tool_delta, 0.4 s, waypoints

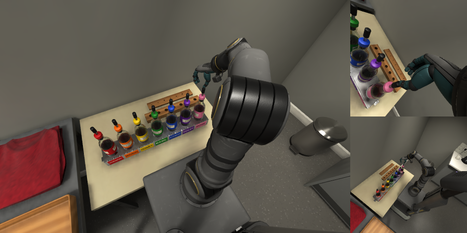R 111 455 484, 0 100 0, -71 1 71, 27, tips 12 20 104, 18 59 105, 4 59 105. Base. Camera 734, 0 83 56, 100 0 0

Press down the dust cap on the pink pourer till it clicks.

R500481457499500500530t500485500i500513500m500513500 B500500500
